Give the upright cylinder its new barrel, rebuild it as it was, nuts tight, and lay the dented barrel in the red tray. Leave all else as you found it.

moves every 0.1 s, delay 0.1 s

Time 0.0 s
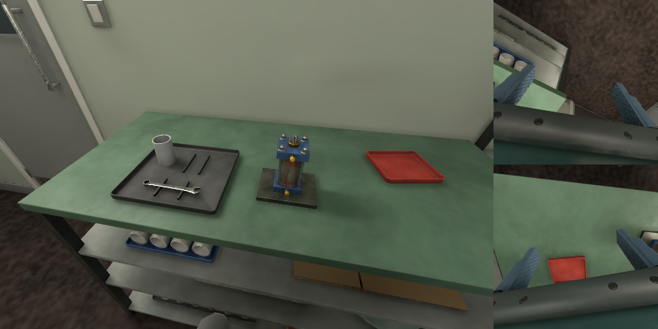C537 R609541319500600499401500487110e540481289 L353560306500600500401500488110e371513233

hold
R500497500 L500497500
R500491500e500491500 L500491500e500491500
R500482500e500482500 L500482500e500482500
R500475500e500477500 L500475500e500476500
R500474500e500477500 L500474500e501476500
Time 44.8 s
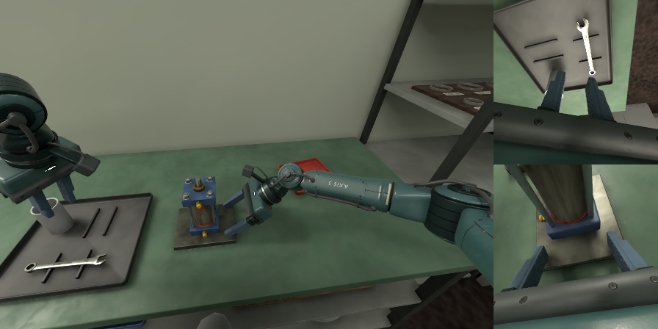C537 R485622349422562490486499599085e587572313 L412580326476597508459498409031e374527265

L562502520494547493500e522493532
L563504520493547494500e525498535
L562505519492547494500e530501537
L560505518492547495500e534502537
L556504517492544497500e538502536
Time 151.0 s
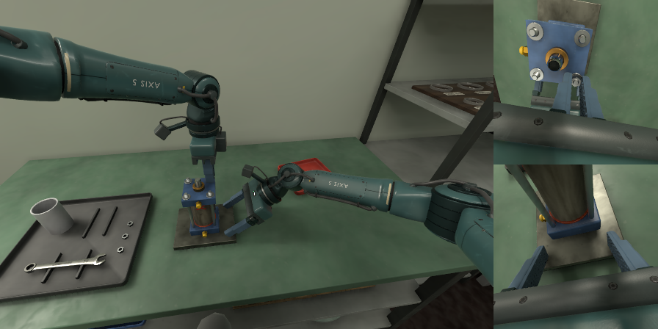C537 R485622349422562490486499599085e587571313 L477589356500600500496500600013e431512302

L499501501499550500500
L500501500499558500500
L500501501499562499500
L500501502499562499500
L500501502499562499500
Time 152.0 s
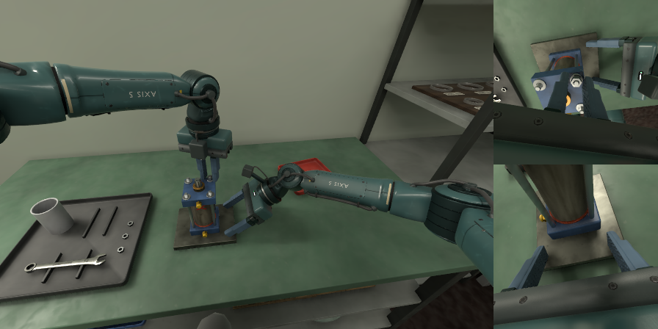C537 R485622349422562490486499599085e588571313 L477589356500600499593500464021e425523305

L500502501499562500500e499505501
L500501502499562500500
L500501502499562499500
L500501502499562499500
L500501501499562500500
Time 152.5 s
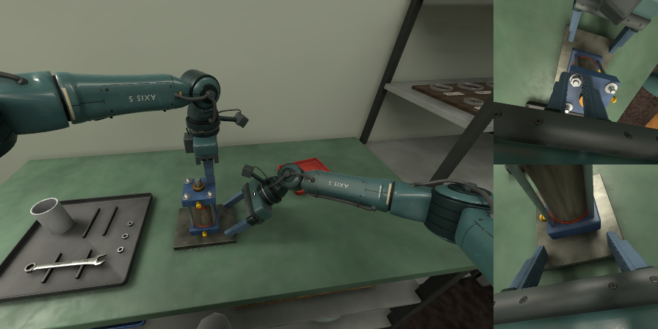C537 R485622349422562490486499599085e587571313 L477589357500600500507500400021e423526305

L500501501500563500500
L500501501499562499500
L500501501499562499500
L500501502499562500500e500502500
L500502501499562500500
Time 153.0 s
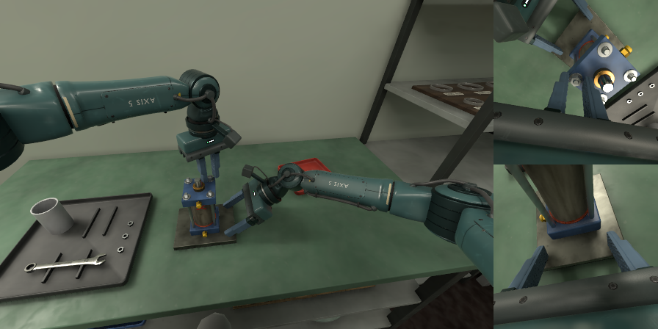C537 R485622349422562490486499599085e588571313 L477589356500600500413500451021e422530306

L500501501499562500500
L500501501499558499500
L500500502500537499500
L500501502500515500500
hold
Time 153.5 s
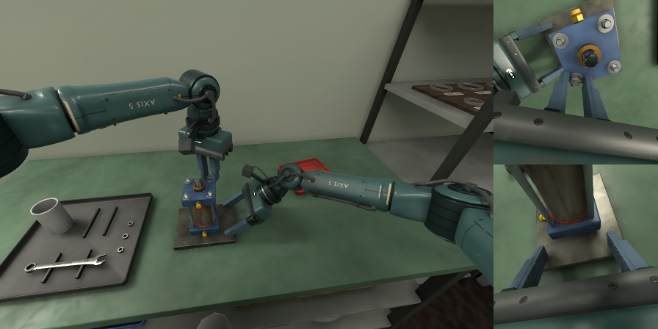C537 R485622349422562490486499599085e588571313 L477589356501600500411500545021e422532306

hold
L500501501500482500489
L500501501500464500500
L500501501500450500500
L500501501500442500500e501493499
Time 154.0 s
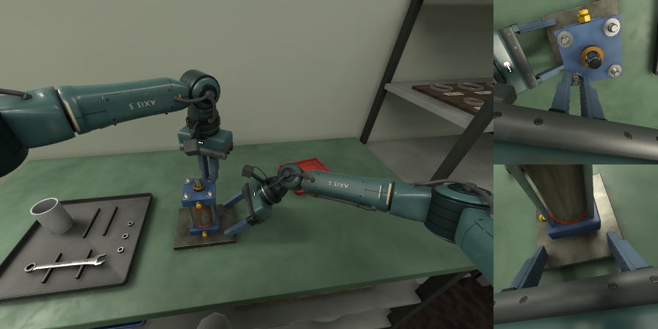C537 R485622349422562490486499599085e588571313 L477589356500600500403500525014e422532306

L500501501500439501500
L500501501500438501500
L500501501501437501497
L500501501501438500497
L500501501501438500497e502492499
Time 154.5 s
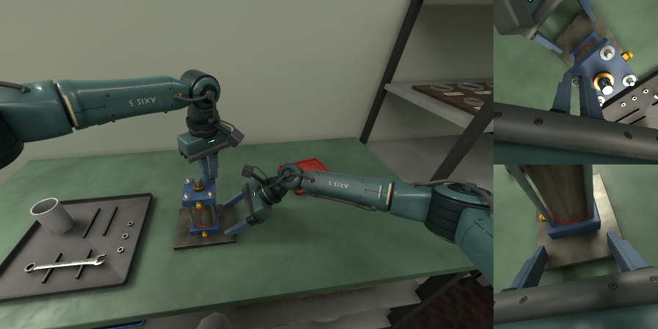C537 R485622349422562490486499599085e588571313 L477589356500600500433500426013e423529306

L500501501500438500500
L500501502500438501497
L500501502500437501497
L500501502501437501500
L500501502501438500497e502490498
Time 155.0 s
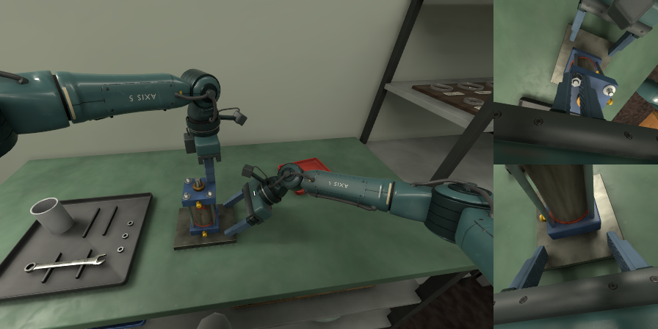C537 R485622349422562490486499599085e588571313 L477589356500600499527500404013e424526305

L500501502501438500500
L500501502501438501500
L499501502501438501497
L499501502501437501500
L499501502500438501500
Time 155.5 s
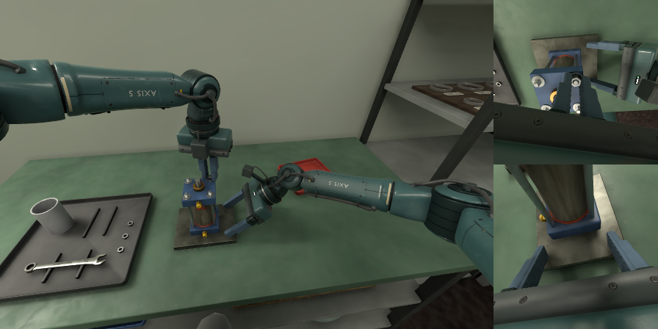C537 R485622349422562490486499599085e588571313 L477589356500600500600500494013e425521304

L499501502500439501500e507489498
L499501502501438501497
L499501502501438501497
L499501502500438501500
L499501502500443501500
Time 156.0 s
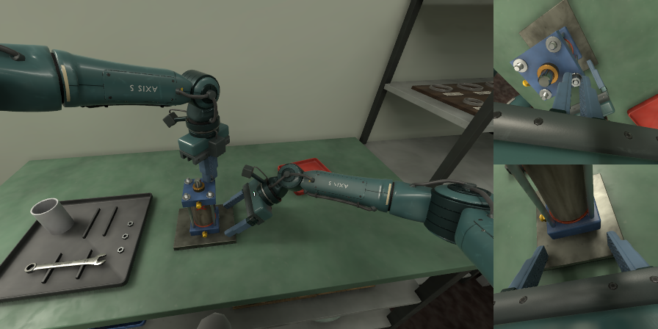C537 R485623349422562490486499599085e587571313 L477589356500600500548500588013e428516303

L499501502500463501497
L499501502500485500500
L499501502500497500497
L499501502500500500497
L499501501500503501508
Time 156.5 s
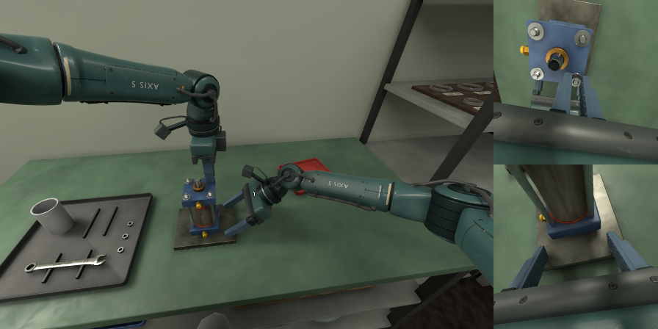C537 R485623349422562490486499599085e587571313 L477589356501600500495500600013e430514303

L499501501500517500500
L499501501500534500500
L500502502499548500500
L500502502499557500500
L500501501499561499500e495508502
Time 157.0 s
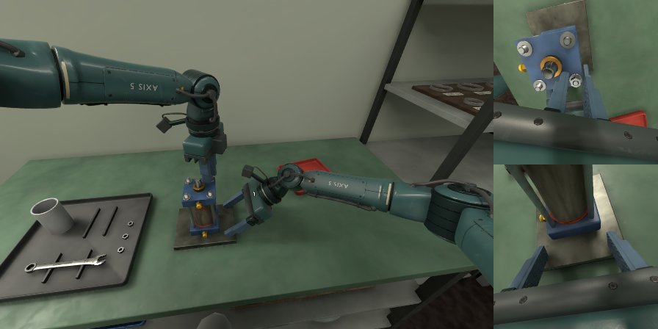C537 R485623349422562490486499599085e588571313 L477589356500600500527500596021e428516303

L500501501499562499500
L500501501499562499500
L500501502499562499500
L500501501499562499500
L500501501500562499500
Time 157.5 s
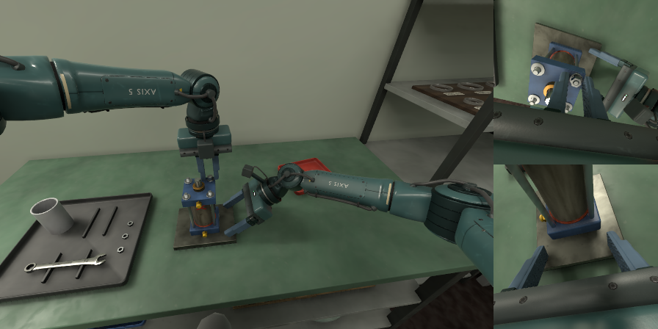C537 R485622349422562490486499599085e588571313 L477589356500600500600500508021e425521304

L500501501500562500500
L500501502499561500500e499505501
L500501501499562500500
L501501501499562499500
L500501501499562499500
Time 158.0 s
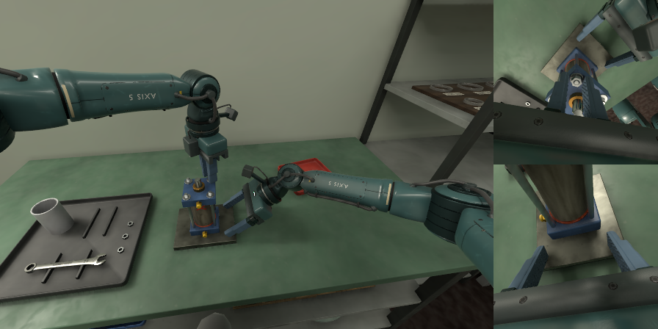C537 R485623349422562490486499599085e587571313 L477589356500600500551500414021e424525305

L500501502499562499500
L500501502499562500500
L500501501499562500500
L500501501499563499500
L500501501499563499500e499503500
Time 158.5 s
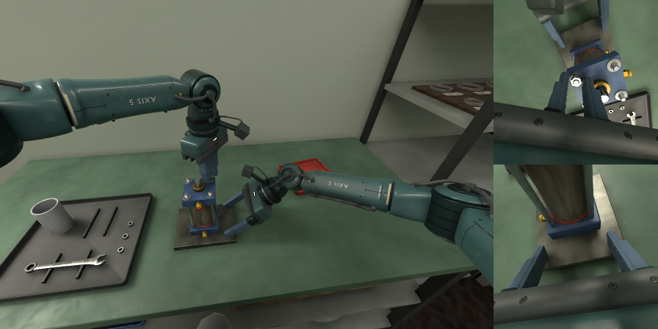C537 R485623349422562490486499599085e588571313 L477589356500600500445500417021e423529306

L500502501499562500500
L500501501499561500500
L500501502499562499500
L500501502499558499500
L499501501500537500500
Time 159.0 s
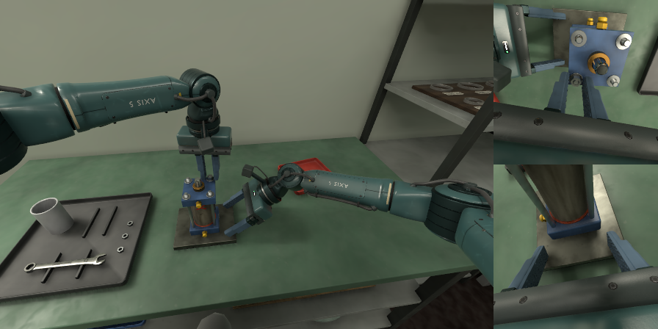C537 R485622349422562490486499599085e588571313 L477589356500600500401500514021e422531306

L500501501500515500500
hold
hold
L500501501500483500489
L500501501500465500500
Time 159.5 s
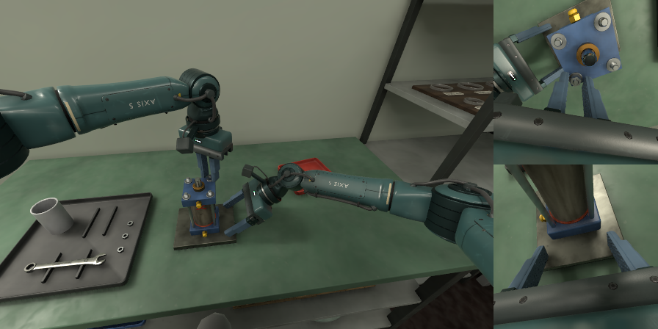C537 R485622349422562490486499599085e588571313 L477589356500600500411500546021e422532306

L499501501500451500500e500493499
L500501501500443500500
L500501502500438501500
L500501502500438501497
L500501502501438501497
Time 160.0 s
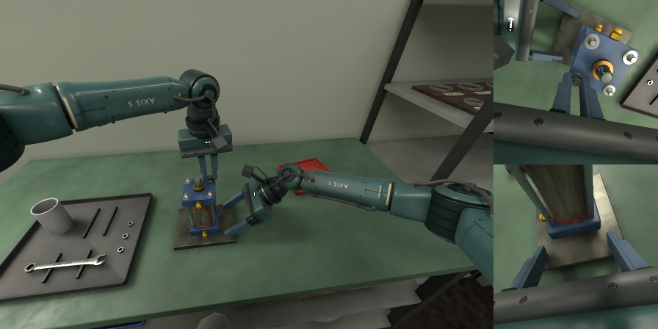C537 R485622349422562490486499599085e588571313 L477589356500600500407500462013e422530306

L500501502501438501497
L500501502501438500500e502492499
L500501502501438500497
L500501502501438501497
L500501502500438501497
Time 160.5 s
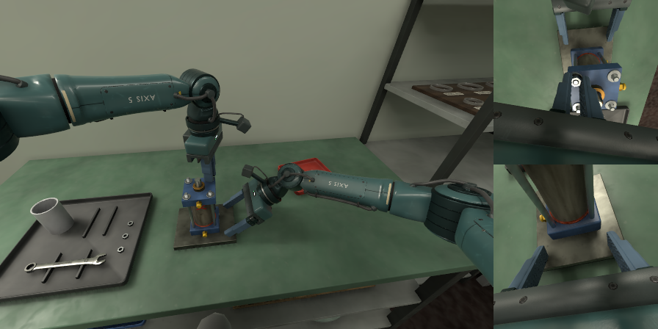C537 R485622349422562490486499599085e588571313 L477589356500600500494500400013e423527305

L500501502501438500500
L500501502501438500497e502490498
L499501502501438501500
L499501502500437501500
L499501502500438501500
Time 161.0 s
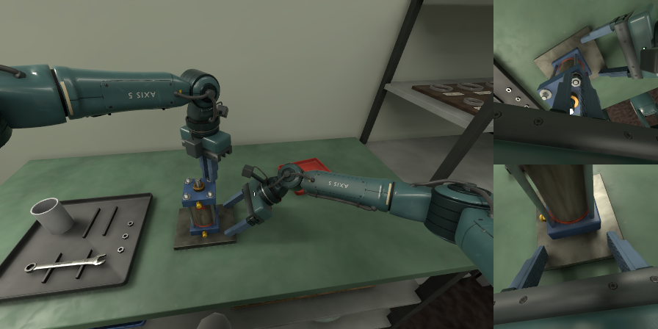C537 R485622349422562490486499599085e588571313 L477589356500600500581500442013e425523305

L499501502501438501497
L499501502501438501497
L499501502501438501500e506488497
L499501502500438501500
L499501502500438501500
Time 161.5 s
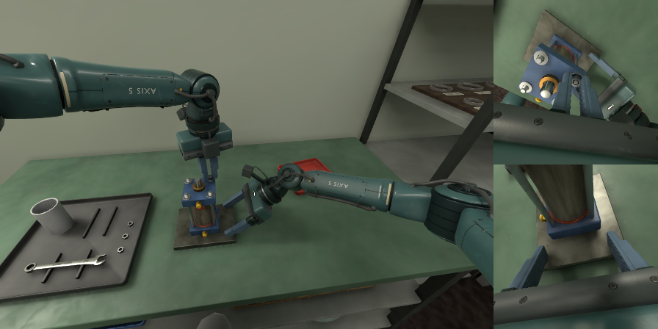C537 R485622349422562490486499599085e588571313 L477589356501600500582500557013e427519304

L499501502500438501500
L499501502501441501497
L499501502501462501497
L499501502500485501500
hold
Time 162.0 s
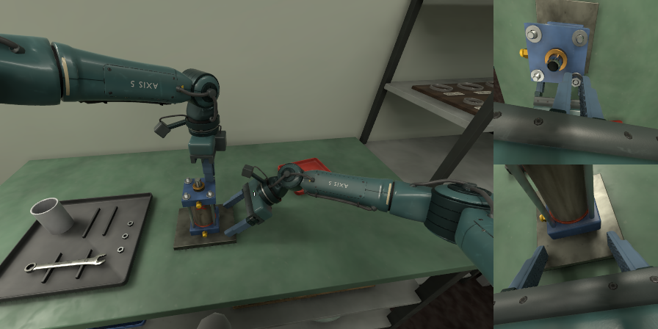C537 R485622349422562490486499599085e587571313 L477588356500600500497500600013e429514303

hold
L499501502500517500508
L499501502500535500500
L500502501499549499500
L500502500499557499500e495507502
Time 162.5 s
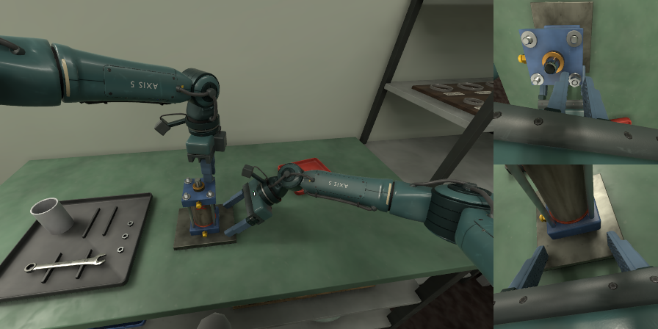C537 R485622349422562490486499599085e588571313 L477588357500600500510500599021e429515303

L500501501499562499500
L500501501499562500500
L500502501499562500500
L500501502500562499500
L500501501499562499500
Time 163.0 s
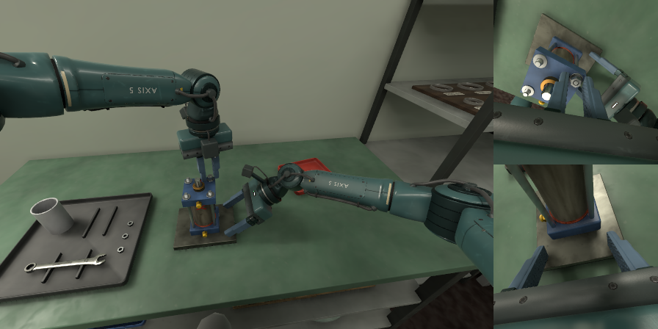C537 R485622349422562490486499599085e588571313 L477589356500600500595500530021e426520304

L500501501499562500500
L500501501499562500500
L500501502499562499500
L500501501499562499500e498505501
L500501501499563499500
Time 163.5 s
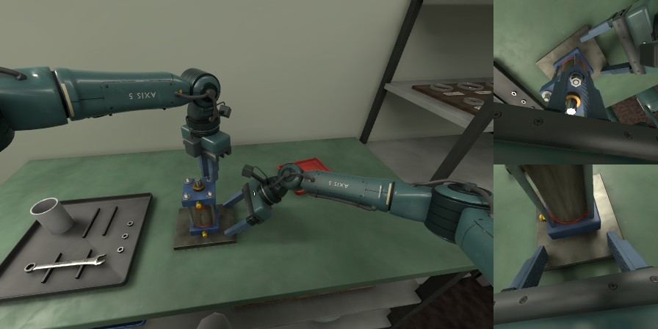C537 R485622349422562490486499599085e588571313 L477589356500600500569500428021e424525305

L500501501499563499500
L499502502499562499500
L500501502500561499500
L500501501499562500500
L500501501499563500500
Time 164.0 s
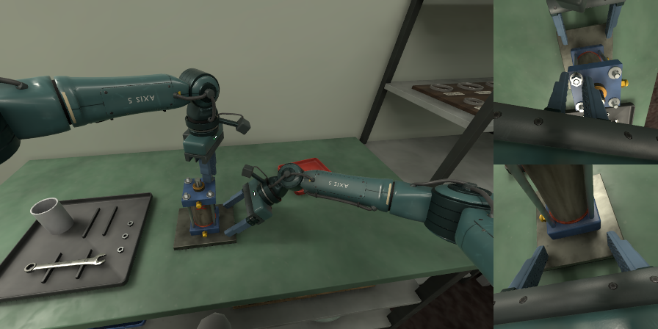C537 R485622349422562490486499599085e588571313 L477589356500600500465500406021e423528305

L500501502499563499500e500503501
L500501501499562499500
L500501501499562500500
L500501501499562500500
L500501502499558499500
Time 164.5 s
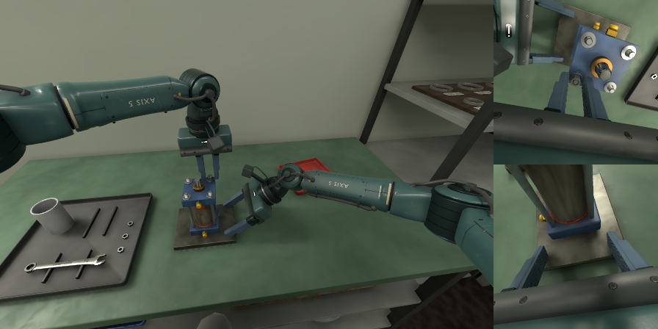C537 R485622349422562490486499599085e588571313 L477589356500600500400500492021e422531306

L500501502500538499500
L500501501500514500500
hold
hold
L500501502500484500489
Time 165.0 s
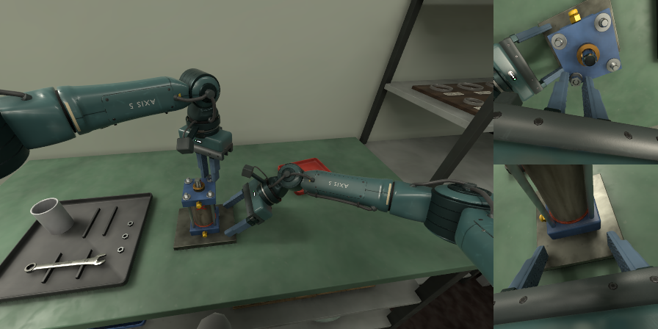C537 R485622349422562490486499599085e588571313 L477589356500600500411500546021e422532306

L500501502500467500500
L500501501500451500500e501493499
L500501501500443500500
L500501501500439501500
L500501501500438501500
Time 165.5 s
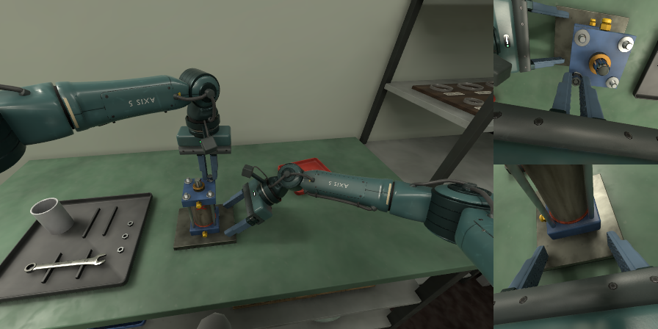C537 R485622349422562490486499599085e588571313 L477588357500600500401500485013e422530306

L500501501501438501497
L500501501501437500497
L500501501501438500497
L500501501500438500500e503493500
L500501501500439501497
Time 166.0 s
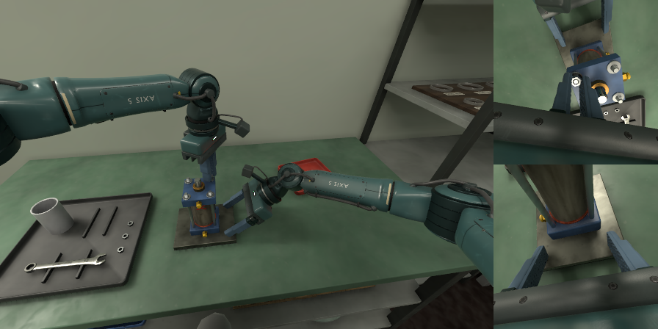C537 R485622349422562490486499599085e588571313 L477588356500600500461500408013e423528305

L500501502501438501497
L500501502501438501500
L500501502501437500500e502491498
L500501502501438500500
L500501502501439501497
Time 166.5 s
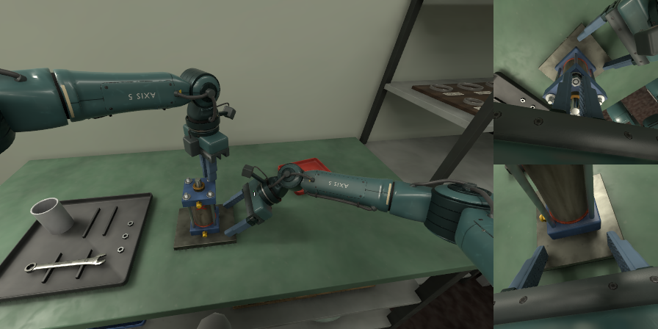C537 R485622349422562490486499599085e588571313 L477588356500600500574500433013e424524305

L500501502500438501500
L500501502500438501500
L499501502501437501500e505489498
L499501502501437501497
L499501502501438501500
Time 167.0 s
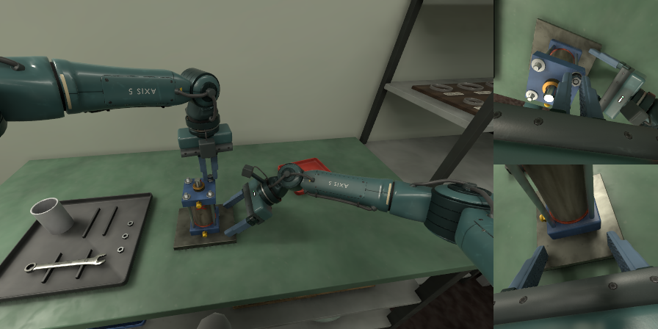C537 R485622349422562490486499599085e588571313 L477588356500600500593500537013e426520304

L499501502500438501500
L499501502500438501500e508489497
L498501502500442501500
L498501502500463501497
L498501502500485501500
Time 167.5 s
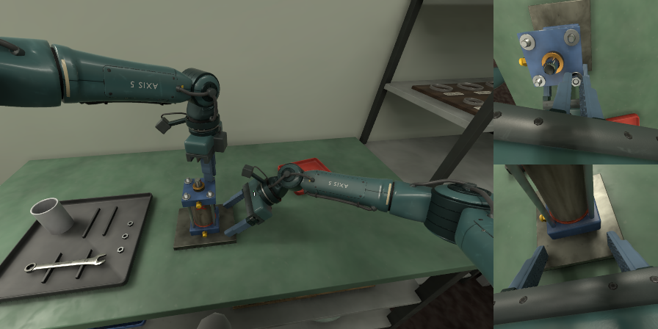C537 R485622349422562490486499599085e587571313 L477588356501600500510500600013e429515303

L498501502500497501497
L498501502500500501497
L498501502500503500508
L498501501500517500500
L500502501500534500500
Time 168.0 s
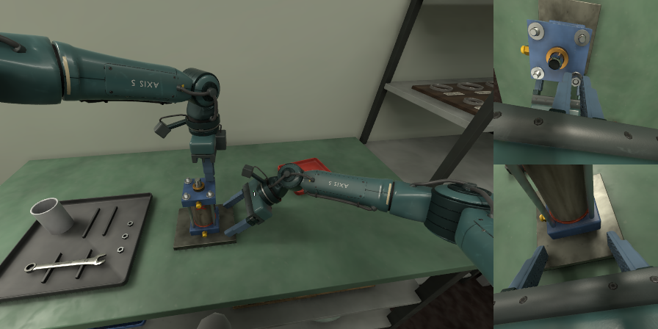C537 R485622349422562490486499599085e587571313 L477588357500600500497500600018e429514302

L501502501499549500500
L500501501499558500500
L499501502499560499500
L500501501499561499500
L500501501499562499500
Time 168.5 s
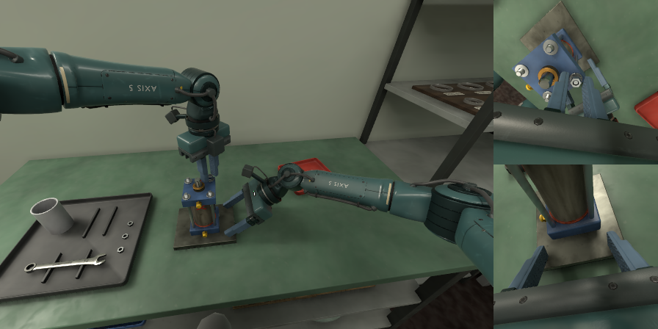C537 R485622349422562490486499599085e588571313 L477588356500600500566500575021e427519304

L500501501499563500500e497506501
L500501501500562499500
L501501501500561499500
L500502501499562499500
L500501502499563500500
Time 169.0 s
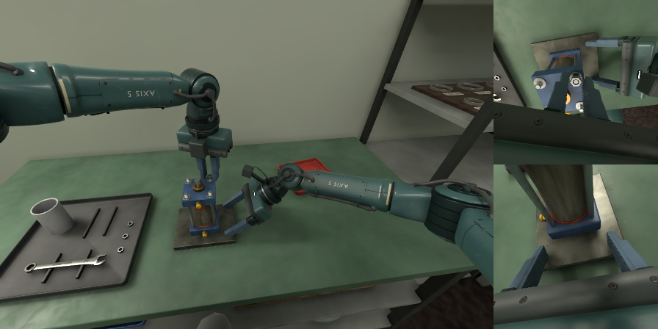C537 R485622349422562490486499599085e588571313 L477588356500600500593500464021e424523305

L499501502499562500500
L500501502499562499500
L500501501499562499500e498504500
L500501501499562499500
L500501501499563500500
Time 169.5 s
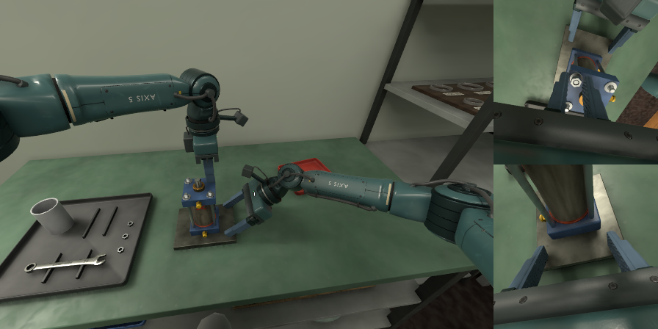C537 R485622349422562490486499599085e588571313 L477589356500600500519500402021e423527305

L500501502499562500500
L500501502499562499500
L500501501499562499500
L500501501499562499500
L500501501499563499500
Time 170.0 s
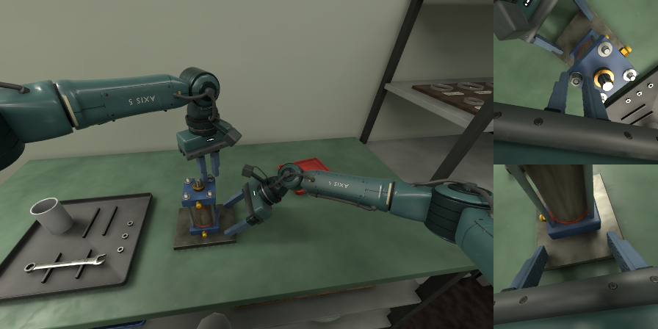C537 R485622349422562490486499599085e588571313 L477588357500600500414500450021e422530306

L500501502500562499500e498503500
L500501501500558500500
L500501501499538500500
hold
L500502502500502500500
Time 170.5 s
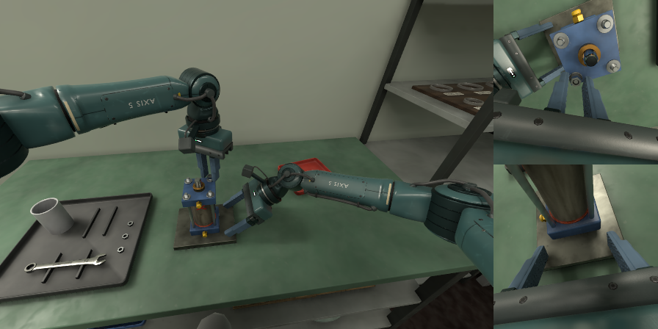C537 R485622349422562490486499599085e588571313 L477588356500600500409500542021e422532306

L500502501
hold
L499501501500496500489
L499500502500477500500
L500500502500457500500
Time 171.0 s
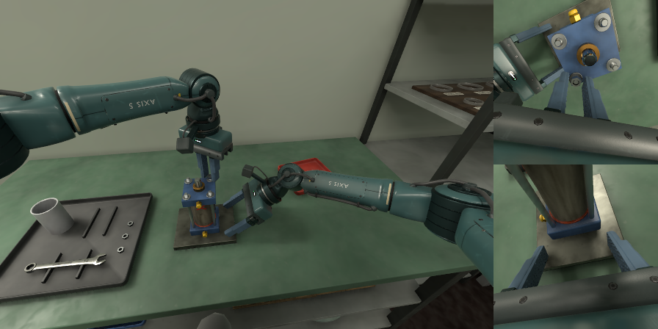C537 R485622349422562490486499599085e588571313 L477588356500600500411500545018e422532306

L500501502500444501500e502494499
L500501502500439501500
L500501502501438501497
L500501502501438500497
L500501502501437500497
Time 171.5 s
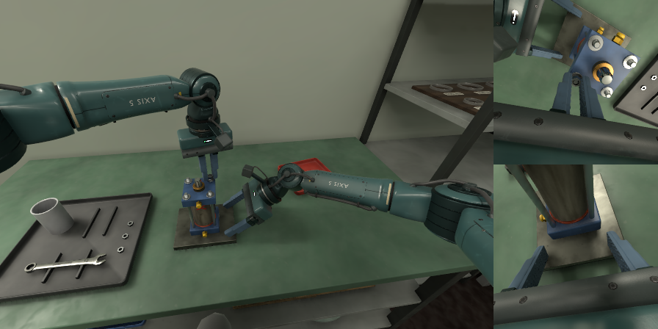C537 R485622349422562490486499599085e588571313 L477588356500600499407500464013e423530306

L500501502500438501500e502492498
L500501502501438501497
L500501502501439501500
L500501502501438500500
L500501502501438500500
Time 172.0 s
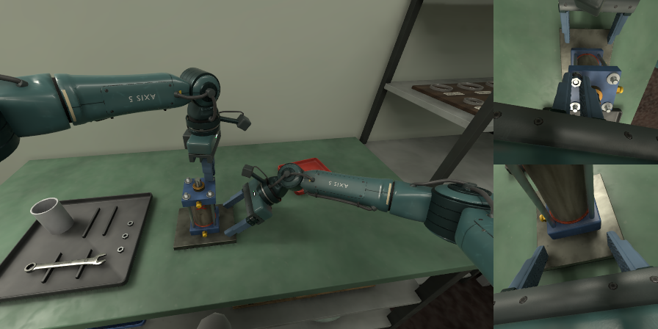C537 R485622349422562490486499599085e588571313 L477588356500600500504500400013e423527305

L500501502501438501497e503490498
L500501502501438501500
L500501502501438501500
L499501502501437500500
L499501502500437500500
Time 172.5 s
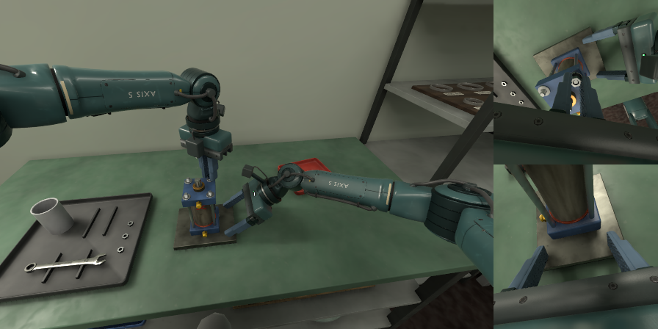C537 R485622349422562490486499599085e588571313 L477588356500600500592500460013e425523305

L499501502500438501500
L499501502500439501497e506488497
L500501501501438501497
L500501501501438501497
L499501501500442501497
